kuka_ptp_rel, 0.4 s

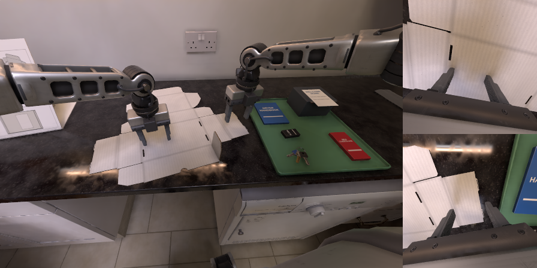R joints 103 47 -115 86 -77 74 -148, 500 -264 39, 0 6 -100, 6 -100 -6, 70. L joints 97 13 -111 78 -79 73 -115, 490 35 15, 1 0 -100, 5 -100 0, 70. Torso joints 420. Base. Head -15 46. Camera 116 -21 394, 67 -18 -72, -26 -96 0

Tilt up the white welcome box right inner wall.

R: PTP_REL {A1 -2.99, A2 -1.01, A3 -0.40, A4 -0.19, A5 -1.58, A6 -2.95, A7 1.03}
L: GRIP(70.0)
